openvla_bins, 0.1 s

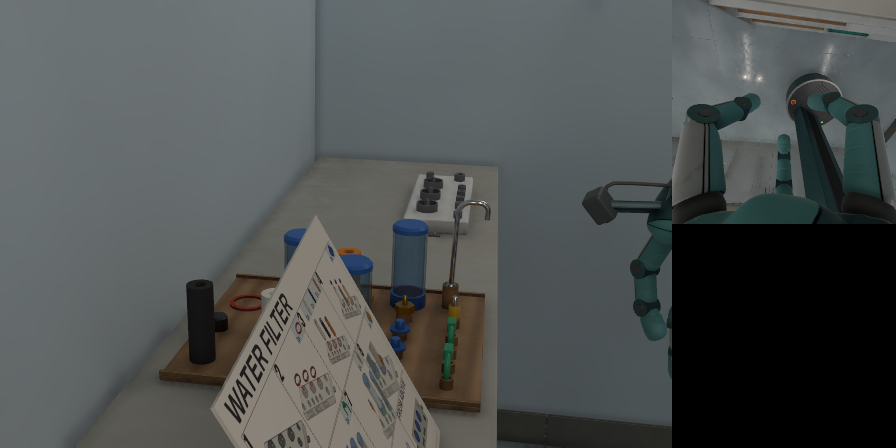R 303 101 727, -1 95 32, 57 -26 78, 64, tips 0 -40 153, 35 20 152, -35 20 152. Base. Camera 554, 1 -95 -31

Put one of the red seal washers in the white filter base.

128 128 128 128 128 128 111 128 128 128 128 128 128 128 128 128 125 128 127
